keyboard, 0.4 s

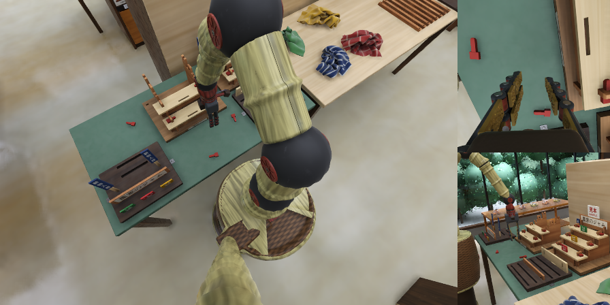R -82 820 492, 0 100 0, -41 -1 91, 40. Base. Camera 911, 0 93 36, 100 0 0

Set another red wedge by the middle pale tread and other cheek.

> d14 f43 s94 e5
